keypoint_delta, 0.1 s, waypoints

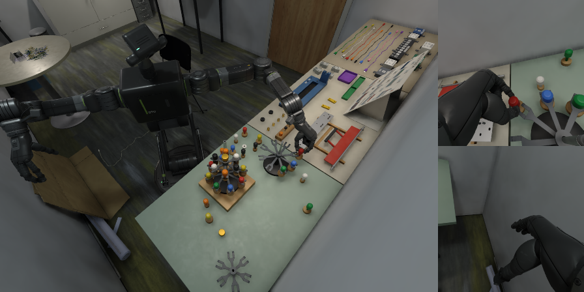R -675 633 417, 20 98 1, 5 0 -100, 96, tips 15 -12 123, 21 106 124, 4 106 125, -13 107 122, -28 104 102. L 332 805 569, -13 95 -27, -90 0 44, 9, tips 15 -30 124, 15 -62 125, 6 -45 62, -10 -43 56, -22 -42 51. Base. Camera 913, -5 80 60, 100 6 0

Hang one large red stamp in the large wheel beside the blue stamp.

R501500500497499501499500501t500500500 L481502497510501498494501506t501489497i501510497m500500500r500500500l501501501 B500500500
